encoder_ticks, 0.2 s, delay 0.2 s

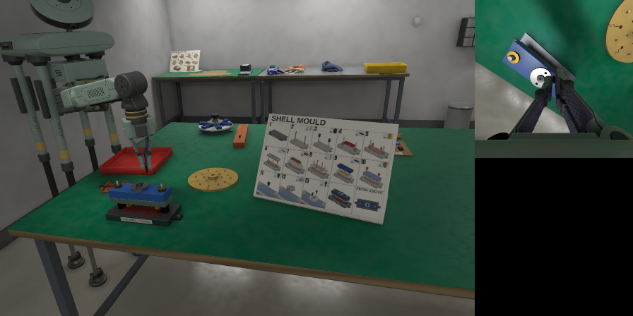R joints 49 101 -84 54 -84 101 -145, 837 -239 174, 0 1 -100, 48 88 0, 5. Torso joints 610. Base. Camera 1608 -820 552, -53 76 -38, 83 56 -5
2607,3193,1092,2666,1089,3200,400,5,610,0,0,2048

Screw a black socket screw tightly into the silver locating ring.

2578,3199,1078,2527,1071,3200,282,0,610,0,0,2048
